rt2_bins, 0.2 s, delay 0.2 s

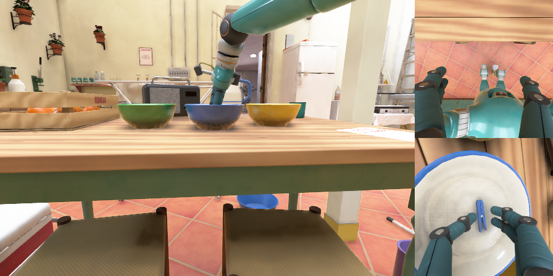R 800 -42 48, 44 18 -88, 90 -14 42, 24, tips 0 -21 146, 12 20 147, -12 20 146. L 421 126 348, 0 0 -100, 0 -100 0, 126, tips 0 75 145, 12 -74 147, -12 -74 147. Camera 177 -3 83, 98 -3 -18, -3 -100 0

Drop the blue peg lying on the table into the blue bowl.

0 116 124 158 128 128 128 162 128 122 128 128 134 128 128 134 128 128 128 128 128 128 128 0 128 128 128 128 128 128 128 128 128
